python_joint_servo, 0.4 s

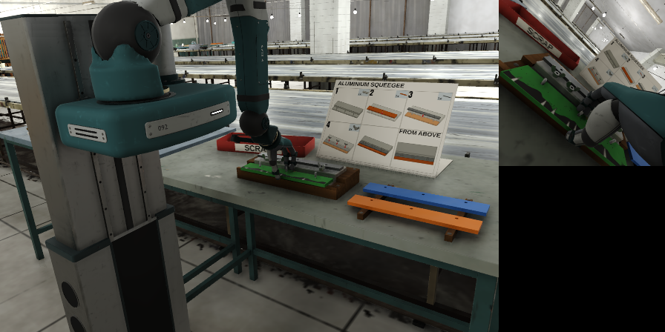R joints -90 61 121 -49 1, 46 491 55, -1 18 -98, 1 98 18, 44, tips 15 17 125, 21 75 126, 4 78 125. Torso joints 831. Base. Camera 657 -434 460, -59 74 -33, 79 61 -6
arm.servo_j([-1.567, 1.067, 2.105, -0.856, 0.010])
arm.gripper.move(0.044)
arm.move_thumb(0.015, 0.017, 0.125)
arm.move_index(0.021, 0.075, 0.126)
arm.move_middle(0.004, 0.078, 0.125)
torso.move(0.831)
base.move(0.000, 0.000, 0.000)

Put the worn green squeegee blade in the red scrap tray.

arm.servo_j([-1.567, 1.062, 2.110, -0.855, 0.010])
arm.gripper.move(0.026)
arm.move_thumb(0.017, 0.048, 0.116)
arm.move_index(0.020, 0.052, 0.120)
arm.move_middle(0.004, 0.065, 0.122)
